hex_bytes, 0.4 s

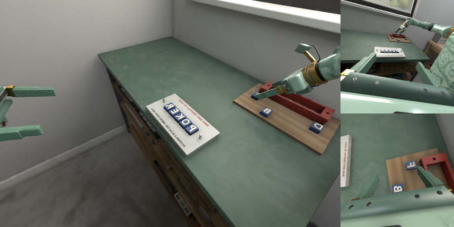R 372 332 443, -37 79 48, 79 0 61, 104. L -277 219 225, 93 21 30, 30 2 -95, 110. Base. Camera 432, 0 72 70, 100 0 0

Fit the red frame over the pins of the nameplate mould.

688BEA6DB80D8267EF0E2800800800800800800000800800800
